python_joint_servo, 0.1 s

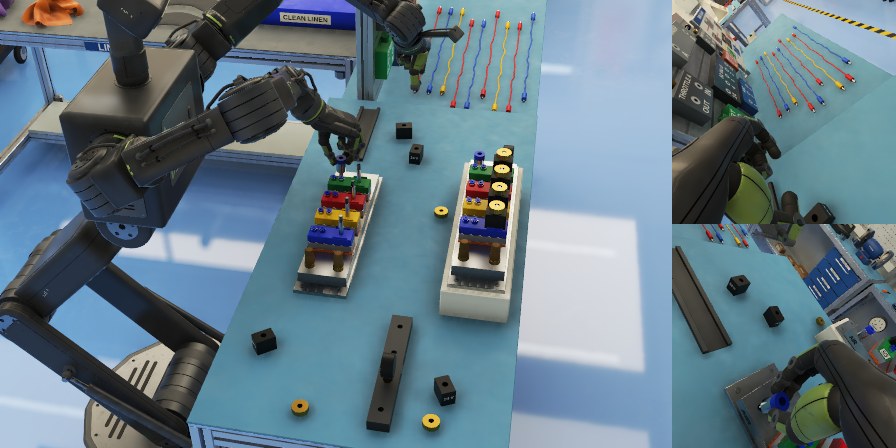R joints 121 0 -108 109 74 -58 89, 382 138 82, 1 0 -100, 87 50 1, 13, tips 15 32 124, 24 59 125, 7 60 126, -10 43 56, -22 42 51. L joints 130 42 -134 90 87 -99 123, 508 389 130, 0 3 -100, -3 -100 -3, 24, tips 17 -20 106, 16 -74 107, 7 -44 74, -10 -40 66, -21 -39 60. Torso joints 334. Base. Camera 722 -1368 1122, -18 77 -62, 98 21 -3
right.servo_j([2.107, -0.003, -1.876, 1.896, 1.290, -1.017, 1.547])
right.gripper.move(0.013)
right.move_thumb(0.015, 0.032, 0.124)
right.move_index(0.024, 0.059, 0.125)
right.move_middle(0.007, 0.060, 0.126)
right.move_ring(-0.010, 0.043, 0.056)
right.move_little(-0.022, 0.042, 0.051)
left.servo_j([2.265, 0.734, -2.331, 1.567, 1.510, -1.720, 2.141])
left.gripper.move(0.024)
left.move_thumb(0.017, -0.020, 0.106)
left.move_index(0.016, -0.074, 0.107)
left.move_middle(0.007, -0.044, 0.074)
left.move_ring(-0.010, -0.040, 0.066)
left.move_little(-0.021, -0.039, 0.060)
torso.move(0.334)
base.move(0.000, 0.000, 0.000)

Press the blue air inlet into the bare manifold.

right.servo_j([2.103, -0.007, -1.883, 1.897, 1.272, -1.015, 1.558])
right.gripper.move(0.001)
right.move_thumb(0.016, 0.045, 0.121)
right.move_index(0.023, 0.054, 0.124)
right.move_middle(0.006, 0.052, 0.122)
right.move_ring(-0.010, 0.044, 0.056)
right.move_little(-0.021, 0.042, 0.051)
left.servo_j([2.264, 0.733, -2.331, 1.567, 1.510, -1.719, 2.142])
left.move_little(-0.021, -0.039, 0.059)
